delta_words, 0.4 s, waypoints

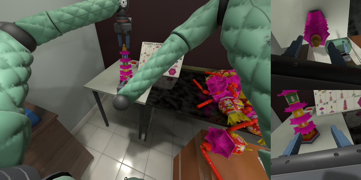R -31 347 496, 16 14 98, 99 0 -16, 74. L -77 158 667, 1 100 0, 72 -1 -70, 64. Camera 475, 0 64 77, 100 0 0

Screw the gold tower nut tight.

R right 0 L up 76 tipaway 0
